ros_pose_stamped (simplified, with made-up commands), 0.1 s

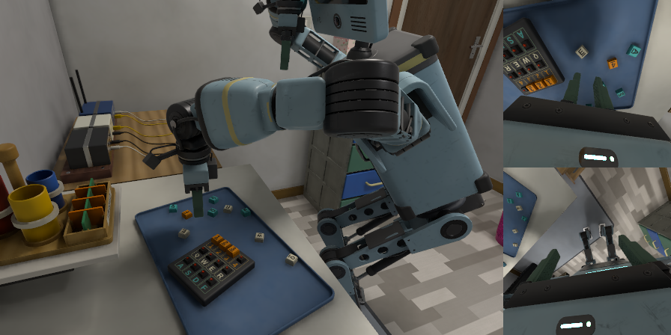R 364 36 325, 0 0 -100, 0 -100 0, 110. L 524 409 66, 0 1 -100, 34 -94 -1, 25. Base. Camera 341 932 467, 11 -87 -48, -99 -14 2
right_pose: {position: {x: 0.3638, y: 0.0363, z: 0.3254}, orientation: {x: 1.000, y: 0.000, z: 0.000, w: 0.000}}
right_gripper: {position: 0.1100}
left_pose: {position: {x: 0.5238, y: 0.4088, z: 0.0655}, orientation: {x: -0.985, y: -0.171, z: 0.000, w: 0.005}}
left_gripper: {position: 0.0254}
base: {forward: 0.0000, left: 0.0000, turn_left: 0.000}

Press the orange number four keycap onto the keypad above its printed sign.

right_pose: {position: {x: 0.3636, y: 0.0364, z: 0.3254}, orientation: {x: 1.000, y: 0.000, z: 0.000, w: 0.000}}
left_pose: {position: {x: 0.5430, y: 0.3915, z: 0.0649}, orientation: {x: -0.999, y: 0.052, z: 0.002, w: 0.005}}
base: {forward: -0.0002, left: 0.0001, turn_left: 0.000}
